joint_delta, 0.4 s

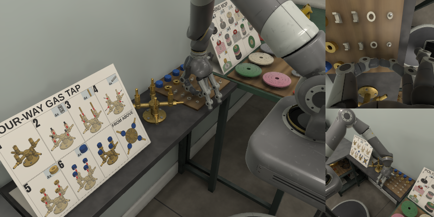R joints -5 47 -36 110 -123 -44 -42, 525 -207 29, 0 0 -100, -99 10 0, 0, tips 0 -12 158, 30 100 173, 0 7 160, -30 100 173. Torso joints 754. Base. Camera 8 666 727, 49 -62 -61, -79 -62 0

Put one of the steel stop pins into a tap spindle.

R507513510497508512488500t500502499i500500500m500495498r500500500 B500500500
